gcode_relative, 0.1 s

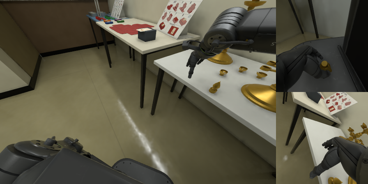R 555 -83 806, 0 0 -100, 100 0 0, 81, tips 13 -10 103, 18 89 104, 3 90 105, -11 90 102, -24 88 86. L 25 -19 271, -51 -16 -85, -31 95 0, 28, tips 13 -12 105, 13 -67 105, 5 -37 62, -8 -34 56, -18 -33 50. Base. Camera 128 26 1041, 66 22 -72, 32 -95 0

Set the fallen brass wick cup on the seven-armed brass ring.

T2 G91 G1 X0.0 Y0.0 Z0.0 A0.0 B0.0 C0.0 S22.9
T2 M100 (thumb) 0.1 -4.7 0.0
T2 M100 (index) 0.0 4.8 -0.3
